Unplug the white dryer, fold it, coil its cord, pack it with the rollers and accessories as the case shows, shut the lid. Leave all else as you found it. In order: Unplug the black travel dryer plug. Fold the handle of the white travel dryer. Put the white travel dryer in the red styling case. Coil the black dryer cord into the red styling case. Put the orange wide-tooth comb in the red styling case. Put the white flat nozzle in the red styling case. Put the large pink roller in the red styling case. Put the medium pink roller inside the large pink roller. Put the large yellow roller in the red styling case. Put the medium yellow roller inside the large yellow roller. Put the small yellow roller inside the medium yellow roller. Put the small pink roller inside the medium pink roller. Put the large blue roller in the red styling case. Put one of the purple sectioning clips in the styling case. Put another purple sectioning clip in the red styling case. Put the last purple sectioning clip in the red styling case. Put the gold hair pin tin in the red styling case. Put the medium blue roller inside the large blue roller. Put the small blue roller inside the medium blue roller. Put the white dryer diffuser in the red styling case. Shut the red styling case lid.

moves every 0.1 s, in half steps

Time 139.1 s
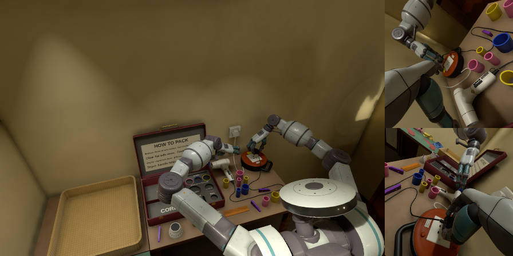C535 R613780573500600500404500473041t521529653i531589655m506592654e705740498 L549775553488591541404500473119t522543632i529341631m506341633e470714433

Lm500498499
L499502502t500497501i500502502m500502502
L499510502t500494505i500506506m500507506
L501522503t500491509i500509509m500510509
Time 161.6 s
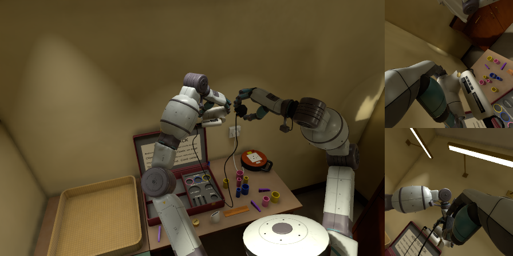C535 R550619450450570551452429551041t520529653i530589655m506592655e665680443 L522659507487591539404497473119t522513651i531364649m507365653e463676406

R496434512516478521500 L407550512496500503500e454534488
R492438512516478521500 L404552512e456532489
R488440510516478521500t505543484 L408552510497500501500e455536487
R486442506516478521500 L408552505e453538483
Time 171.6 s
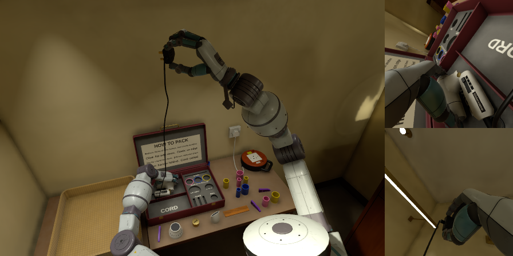C535 R487558428406508533492400502041t519529653i529589655m505592655e603669444 L448803520487591540403497475119t523514651i531364649m506365653e423754384

hold
L500500500502500501500t498479503i499523506m501514502
Lt500497501i500504502m500502501
Lt500501500i500499500m500499500
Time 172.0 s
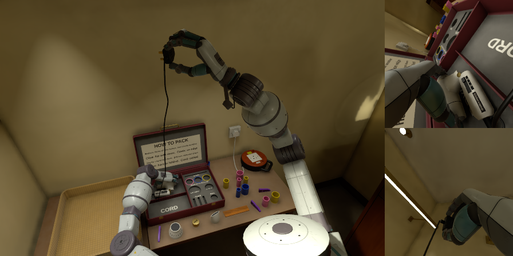C535 R487558428406508533492400502041t519529653i529589655m505592655e603669444 L448803520486590540403497475119t523514651i531363649m506365653e423754384

hold
Lt499499500i499501499m500499499
Lt499499501i499500499
L502498501t500501500i499497497m500496497
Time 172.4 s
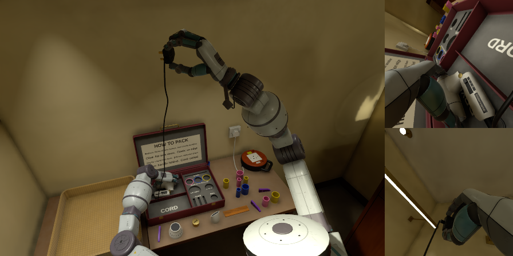C535 R487558428406508533492400502041t519529653i529589655m505592655e603669444 L448803520487590540403497475119t523518650i531362648m506363653e423754384

Lt499505498i499492493m500494495
Lt499510494i499487489m500491492
Lt501513491i500489491m500492493
Lt498507495i500494497m500496497
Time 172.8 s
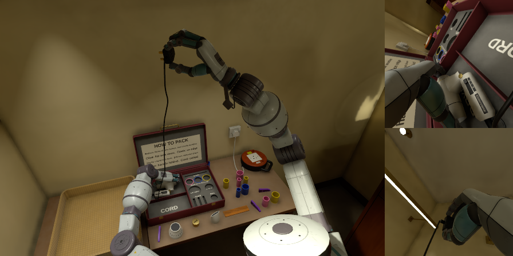C535 R487558428406508533492400502041t519529653i529589655m505592655e603669444 L449803520486590540403497475119t523527646i530350638m506355645e423754384

Lt499501498i500500501m499500500
Lt498497501i500502503m500503502
Li500503502m500503502
Li500503502
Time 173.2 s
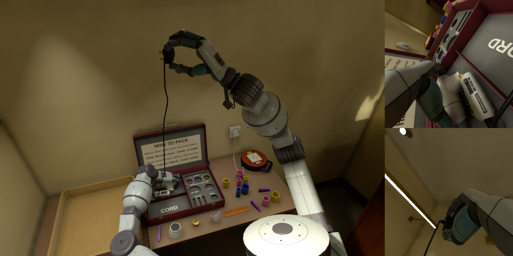C535 R487558428406508533492400502041t519529653i529589655m505592655e603669444 L448803520486590540403497475119t521528644i530350640m506356646e423754384

Lt502499500i500503502
Li500503502
Li500503503
Rt505543484m501484495 Lt499500500i500503502
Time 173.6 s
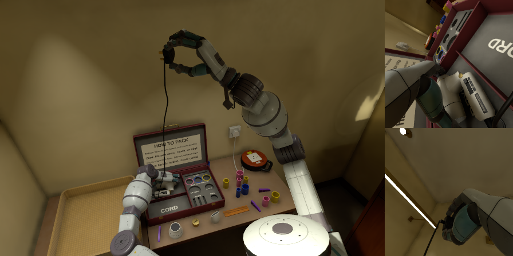C535 R487558428406508533492400502041t519529653i529589655m505592655e603669444 L448803520486590540403497475119t523526644i530354642m506356646e423754384

Li500503502
L501494498t500501500i500503502
L503480490t500501500
L505466485
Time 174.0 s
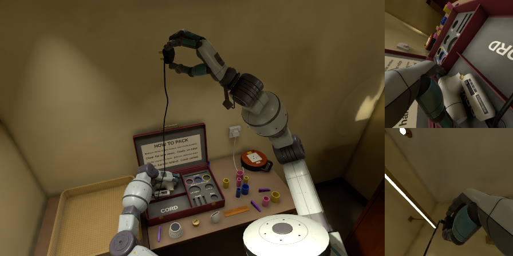C535 R487558428406508533492400502041t520529653i529589655m505592655e603669444 L449800519486590540403497474119t522527644i529357645m506356646e422754384

L504460482t499500500
L506454479
L510438471e482472478
R499500502 L507424463499500497500e478462473
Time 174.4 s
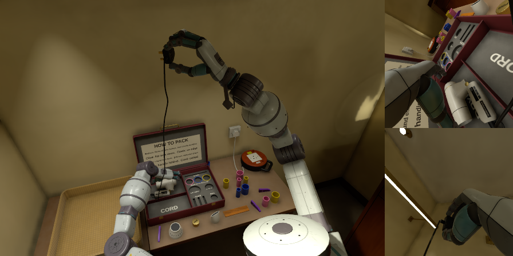C535 R486558428406508533492400502041t520529653i529589655m505592655e603669444 L451788513486590541403497474119t521526644i529357645m506356646e419749380

R496502503 L495418453497498496500
R492504507 L479428443496496494500
R483506516 L458442436494492490500
R476508526499502497500 L443454431491490487500
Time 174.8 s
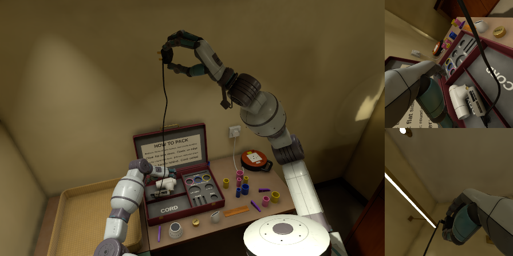C535 R485558430406508533492400502041t520529653i529589655m505592655e602669445 L446775502488592538404500471119t521526644i529357645m506356646e413744370

R471512535 L437458430491490487500e472486435
R469514536500502500500 L437460430491490487500e475484438
R465516543500504500500 L437458430491488487500e477482439
R459516546499504497500 L438462431491488487500e479484438
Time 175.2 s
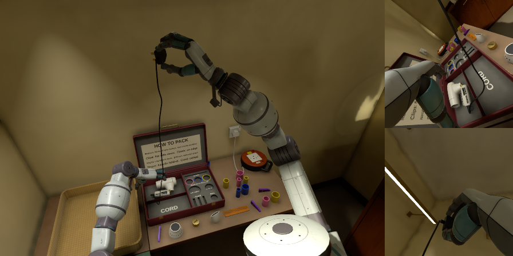C535 R479561438407510534491400503041t520529653i529589655m505592655e599671445 L433766487494595532407507463119t521527644i529357645m506356646e407740356

R456518547499504497500 L437462428493490487500
R455518549 L437460428493490487500
R456518552498504499500 L437458428490490488500
R456520552499504497500e479504496 L438460431490490488500
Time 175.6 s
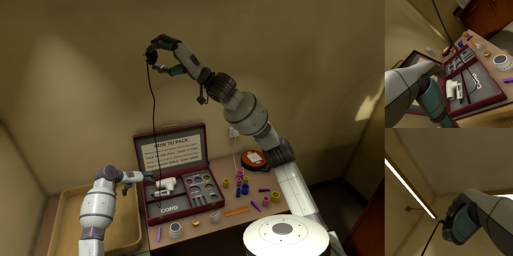C535 R468566450408512537489401504041t520529653i529589655m505592655e593673445 L418757470502597525412513455119t521527644i529357645m506356646e403738344

R460518549e482502496 L438460431493490487500
R464516545500502500500e479504496 L438460431493488487500
R464516540498504499500 L439460429490488488500
R467512535 L437458428490490488500
